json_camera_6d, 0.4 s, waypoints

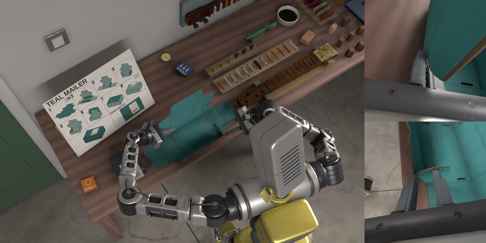R 188 35 1736, -79 42 44, -49 -87 -4, 25. L -48 31 1761, 75 -24 61, 54 75 -37, 2. Base. Camera 1638, 1 -44 -90
{"right": {"position": [0.188, 0.035, 1.736], "rotation": [-0.367, 0.250, -0.896, -0.486, -0.873, -0.044], "gripper": 0.025}, "left": {"position": [-0.048, 0.031, 1.761], "rotation": [0.372, -0.614, -0.696, 0.544, 0.752, -0.372], "gripper": 0.002}, "base": [0.000, 0.000, 0.000]}

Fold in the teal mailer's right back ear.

{"right": {"position": [0.185, -0.020, 1.746], "rotation": [-0.515, 0.091, -0.853, -0.534, -0.812, 0.235], "gripper": 0.032}, "left": {"position": [-0.048, 0.031, 1.761], "rotation": [0.372, -0.613, -0.697, 0.544, 0.752, -0.372], "gripper": 0.000}, "base": [0.000, 0.000, 0.000]}
